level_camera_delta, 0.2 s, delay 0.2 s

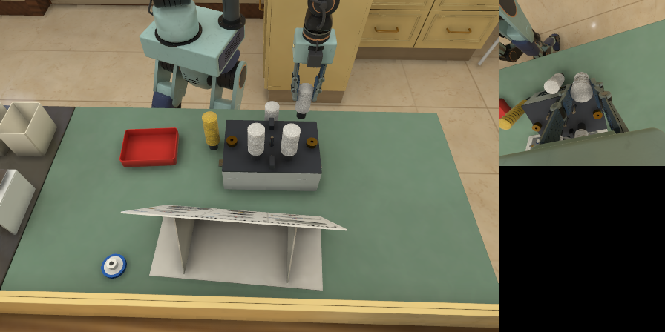R 151 688 704, -1 100 0, 100 1 -3, 39. Camera 858, 0 83 56, 100 0 0

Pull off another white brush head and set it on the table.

R500570500500500499488
